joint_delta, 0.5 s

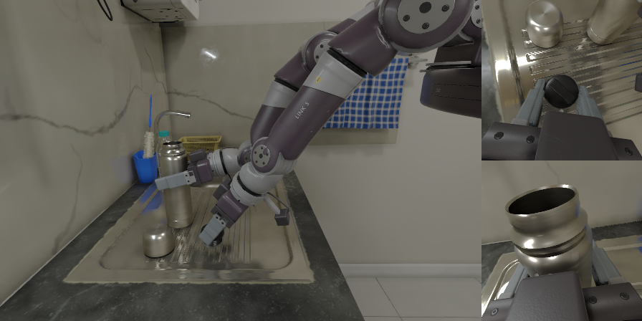R joints -2 87 19 47 0 -49 0, 737 -167 127, 97 4 -24, 4 -100 0, 70. L joints -23 66 52 26 -25 -1 24, 603 -44 52, 54 -24 -80, -40 -92 0, 48. Torso joints 906. Camera 521 457 364, 4 -95 -30, -100 -3 -3

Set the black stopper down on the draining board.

R501505497495499502501490 L501555476468503499497490
